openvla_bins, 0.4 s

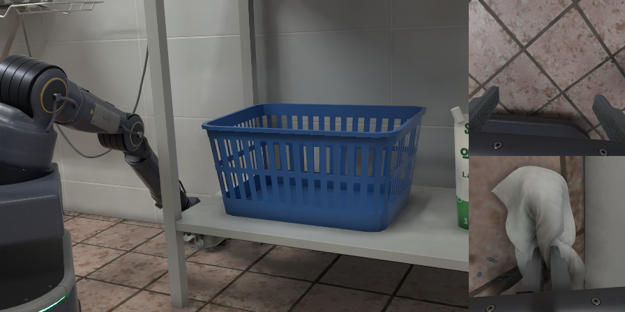R -92 241 1884, 47 64 61, 39 -77 51, 7. L -630 64 1560, 6 97 23, 96 -12 26, 110. Camera 689, -6 -97 -23

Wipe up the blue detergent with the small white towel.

145 133 119 126 130 126 18 128 128 128 128 128 128 255
